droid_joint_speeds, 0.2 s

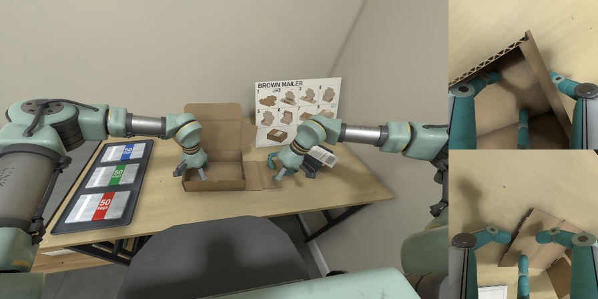R joints 93 62 -108 114 -107 73 126, 433 -270 18, 3 27 -96, 12 96 27, 44, tips 0 -30 132, 26 15 132, -26 15 133. L joints 96 18 -111 99 -110 82 141, 474 48 17, 0 -2 -100, 9 100 -2, 89, tips 0 53 146, 46 -27 147, -46 -26 146. Torso joints 295. Base. Camera 103 -12 532, 69 -9 -72, -13 -99 0

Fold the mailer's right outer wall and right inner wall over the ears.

[0.00, -0.13, -0.10, 0.01, -0.11, -0.03, 0.19, 0.69, 0.000, 0.000, 0.000, 0.000, 0.000, 0.000, 0.000, 0.000, 0.000, 0.02, 0.00, 0.01, 0.01, 0.01, 0.01, -0.01, 0.35, 0.000, 0.000, 0.000, -0.001, 0.006, -0.003, 0.000, 0.000, 0.000, -0.010, 0.000, 0.000, 0.00]
